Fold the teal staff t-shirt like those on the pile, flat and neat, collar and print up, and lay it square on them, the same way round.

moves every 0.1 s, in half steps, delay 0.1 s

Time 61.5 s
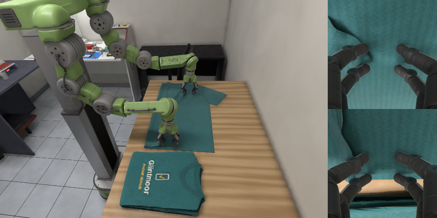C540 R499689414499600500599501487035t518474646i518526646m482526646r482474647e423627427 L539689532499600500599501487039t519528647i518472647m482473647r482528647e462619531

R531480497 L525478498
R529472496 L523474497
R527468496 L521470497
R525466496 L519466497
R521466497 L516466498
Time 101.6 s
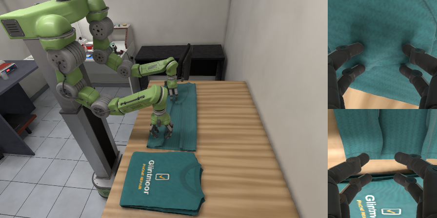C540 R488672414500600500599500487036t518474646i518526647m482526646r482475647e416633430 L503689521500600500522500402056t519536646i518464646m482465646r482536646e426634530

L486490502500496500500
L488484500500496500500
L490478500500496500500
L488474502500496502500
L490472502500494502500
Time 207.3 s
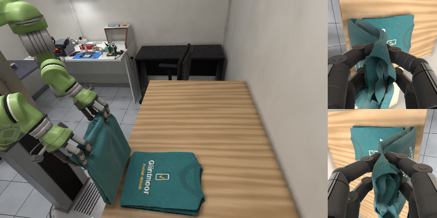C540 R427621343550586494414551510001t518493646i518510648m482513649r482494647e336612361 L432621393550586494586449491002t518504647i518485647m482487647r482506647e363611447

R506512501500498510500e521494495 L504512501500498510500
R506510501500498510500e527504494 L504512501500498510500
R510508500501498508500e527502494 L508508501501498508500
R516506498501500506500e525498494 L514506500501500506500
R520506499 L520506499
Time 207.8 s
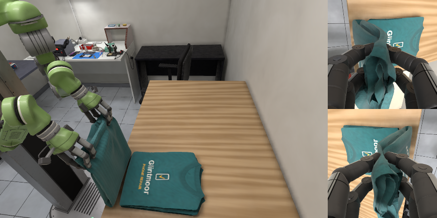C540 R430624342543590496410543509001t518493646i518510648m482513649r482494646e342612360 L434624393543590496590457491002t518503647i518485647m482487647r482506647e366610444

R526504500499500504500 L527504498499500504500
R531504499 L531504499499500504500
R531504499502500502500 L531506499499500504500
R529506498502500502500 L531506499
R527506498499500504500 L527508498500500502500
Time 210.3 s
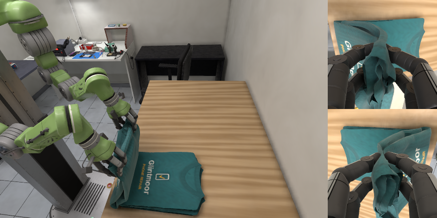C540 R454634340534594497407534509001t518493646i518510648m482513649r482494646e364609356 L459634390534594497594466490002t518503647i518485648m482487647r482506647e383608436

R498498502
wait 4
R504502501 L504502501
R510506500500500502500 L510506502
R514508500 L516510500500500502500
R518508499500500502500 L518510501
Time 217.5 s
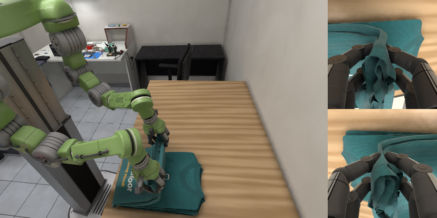C540 R485657336524597497404525510001t518493646i518510648m482513649r482494646e396618352 L490657386524597497596476489002t518503647i518485648m482487647r482506646e417619435

R463498504 L463498504 B517502500
R463500504e469498505 L463498504e489504506 B517502500
R463498506 L463498506 B517502500
R463500506500502502500 L465500507 B517503500
R465500505 L465502507 B517503500
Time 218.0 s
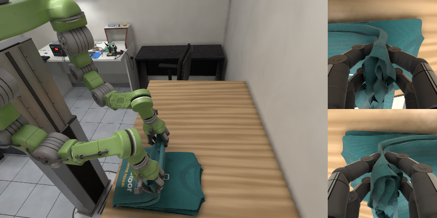C540 R484657336524597497404525510001t518493646i518510648m482513649r482494646e396619352 L489657386524597497596476489002t518503647i518485648m482487647r482506646e420621437

R467498505 L467500505 B517502500
R467498505500500500500 L467498505 B516502500
R467500505 L467498503 B515502500
R467500505 L467498505 B515502500
R467498505 L467500505 B514502500
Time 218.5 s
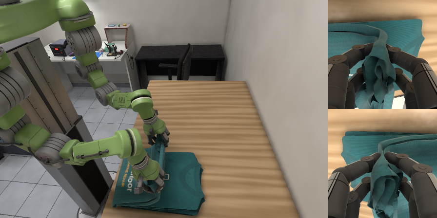C540 R484657336524597497404524511001t518493646i518510648m482513649r482494646e397620352 L489657386524597497596476489002t518503647i518485648m482487647r482506646e423621439

R469498503 L469498505 B514502500
R471500504 L471500506 B514502500
R473500506 L473500504 B513502500
R475500504 L475500502 B512502500
R475498504 L475498504 B512501500
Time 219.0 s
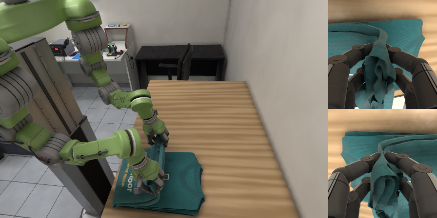C540 R484657336524597497404524511001t518493646i518510648m482513649r482494646e397620353 L489657386524597497596476489002t518503647i518485648m482487647r482505646e426622442

R473498504 L475498504 B511501500
R475498502 L477498503 B510501500
R477500503 L479498503 B510502500
R481498503 L479500505 B509502500
R483498504 L483500504 B508501500
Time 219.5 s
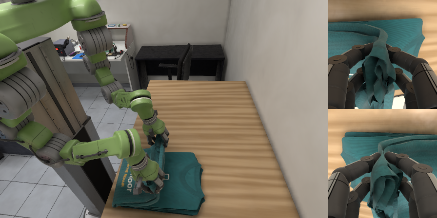C540 R484657335524597497404524511001t518493646i518510648m482513649r482494646e397620353 L489657385524597497596476489002t518503647i518485648m482487647r482505646e429622444

R485498504 L483500504 B507501500
R483500504 L483498504 B507501500
R486500502 L486498502 B506501500
R488498502 L488498502 B505500500
R490498502 L490500502 B504500500
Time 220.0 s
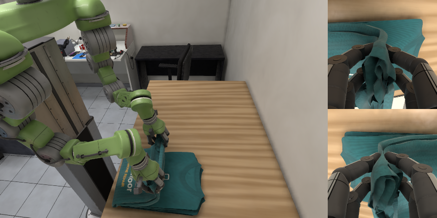C540 R484657335524597497404524511001t518493646i518510648m482513649r482494646e397620353 L489657385524597497596476489002t518503647i518485648m482487647r482505646e431622445

R491498503 L492500501 B503500500
L494500501 B502501500
R496498501
hold
L498498502
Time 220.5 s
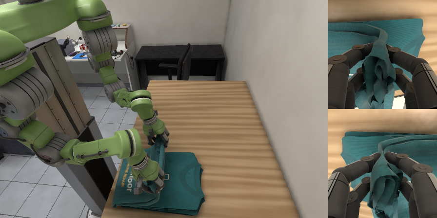C540 R484657336524597497404524511001t518493646i518510648m482513649r482494646e397620353 L489657386524597497596476489002t518503647i518485648m482487647r482505646e431622446

Le495488505
R498500500
hold
hold
hold
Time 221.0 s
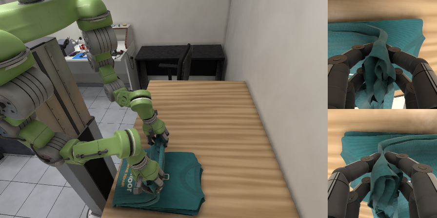C540 R484657336524597497404524511001t518493646i518510648m482513649r482494646e397620354 L489657386524597497596476489002t518503647i518485648m482487647r482505646e431621446

hold
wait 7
R504502501499500504500 L504502501499500504500
R510504502501500506500 L510504502501500506500
R516506502501500508500 L514506502501500508500
R516508500500500510500 L516508502500500510500i500545469
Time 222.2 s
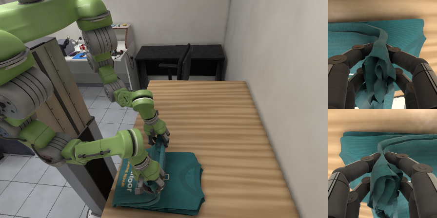C540 R485658336521598498403521511001t518493646i518510648m482513649r482494646e401620353 L490658386521598498597479489002t518503647i518485648m482487648r482505646e433621444

R516510500500500510500 L516510502500500510500
R516510500502500510500 L516510500500498510500
R518510503502500510500r500542468 L516512502502498512500
R518510501500500512500 L516512502502500512500
R518512501500498512500 L518512503500500512500
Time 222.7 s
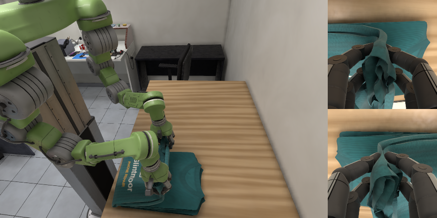C540 R490661336511599499401511511001t518493646i518510648m482513649r482494646e411618351 L495661386511599499599489490002t518503647i518485648m482487648r482505646e438620440

R520514501502500512500 L518512501500500512500
R518514503502500512500 L518514501502500512500
R518514501502500514500 L518514501502500514500
R518516501502500514500 L516514500502498514500
R518516501502500514500 L516514500500498514500
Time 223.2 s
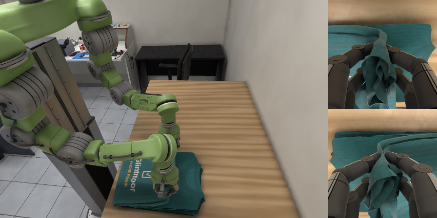C540 R495665336498600500401498511001t518494646i518510649m482513649r482495646e423616349 L500665386498600500599502489002t518503647i518485648m482487648r482505646e445618435

R516514498502500514500 L516516500500500516500
R516516500502500516500 L516516500502500516500m500545468
R514518500501500518500 L514518500501500518500
R514518500501500518500 L516518500501500518500
R514518498502500516500i500452464 L516518500502500516500
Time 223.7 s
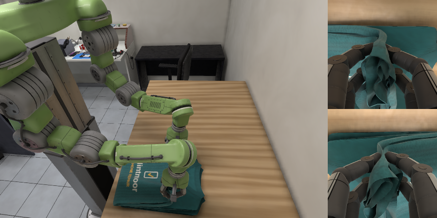C540 R499670336482598502402482510001t518494646i518511649m482514649r482495646e436612347 L504670386482598502598518490002t518502647i518484648m482487648r482505646e454616430

R514518498502500516500 L514518500502500516500
R512516500502500516500 L510518500502500516500i500546468
R512516500502500514500 L510516500502500514500
R510516500502500514500r500541469 L510516500502500514500
R508514499500500512500 L510514500502500514500
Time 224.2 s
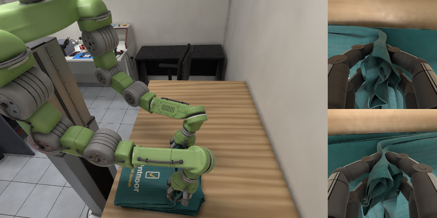C540 R503675335467594504406467510001t518494646i518511649m482514649r482495645e449609345 L507675385467594504594533490002t518502647i518484648m482486648r482505646e464614425

R508514499500500512500 L508514499500500512500r500460469
R508514499500500512500 L508514501500498512500
R506512501500500510500 L506512501500498510500
R504510501501500508500 L506510501501500508500
R502506500
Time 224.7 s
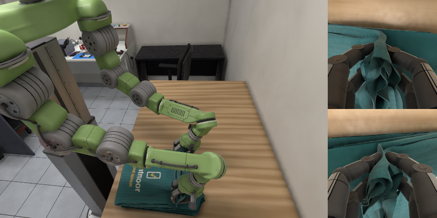C540 R505679335455589505411455509001t518494646i518511649m482514649r482495645e458606344 L510679385456590504589544491002t518502646i518484648m482486648r482505646e472612422

L500500500500500502500
hold
hold
L498500502
hold
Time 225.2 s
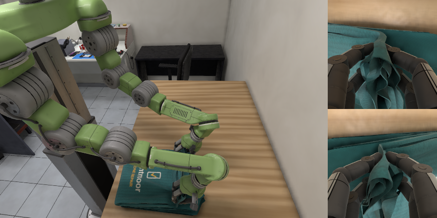C540 R505679335455589505411455509001t518494646i518511649m482514649r482495645e459606344 L510679385455589504589545491002t518502646i518484648m482486648r482505646e472612422

hold
hold
hold
hold
hold
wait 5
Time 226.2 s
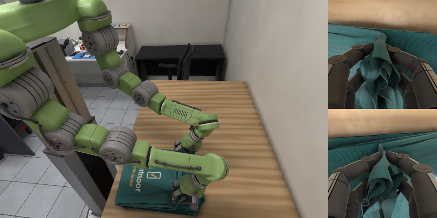C540 R505679335455589505411455509001t518494646i518511649m482514649r482495645e459606344 L510680385455589504589545491002t518502646i518484648m482486648r482505646e472612422

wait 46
R500500500 L502498502
R504500501 L504498501
R506500501500500502500 L506500501
R508500501 L508500501500500502500
R510500502 L510500502
R510500502500500500500 L510500502
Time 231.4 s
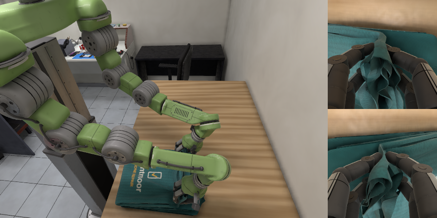C540 R507680335454589505412454509001t518494646i518511649m482514649r482495646e462605343 L512680385454589504588546491002t518502646i518484648m482486648r482505646e475611421

R508500499 L510500502
R508498499 L508498501502500500500
R506500501500500500500 L506498501
R504500501 L506500499500500502500
R502500500
